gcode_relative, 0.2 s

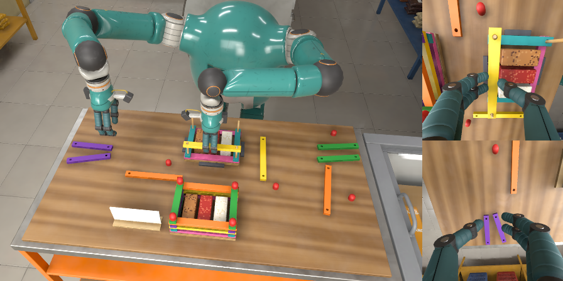R 550 -270 153, 0 0 -100, 99 13 0, 31, tips 0 -25 146, 12 23 147, -12 23 147. L 503 15 93, -2 -1 -100, -99 -10 2, 14, tips 0 17 146, 12 -15 147, -12 -14 147. Base. Camera 1143 159 839, -65 -15 -74, -23 97 0

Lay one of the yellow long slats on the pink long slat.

T1 G91 G1 X0.0 Y0.0 Z0.0 A0.0 B0.0 C0.0 S31.1
T2 G91 G1 X0.1 Y-0.9 Z-11.8 A0.0 B0.0 C0.0 S0.1
